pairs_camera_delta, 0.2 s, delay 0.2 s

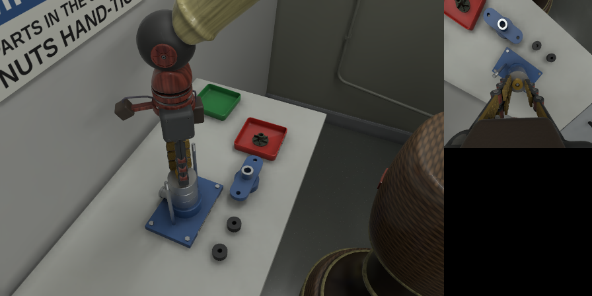R -80 41 683, -1 69 73, 23 71 -67, 32. Camera 670, 0 -68 -73

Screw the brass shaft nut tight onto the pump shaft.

position x=+0 y=+0 z=+1 rotation rx=+0.6 ry=-26.3 rz=-27.8
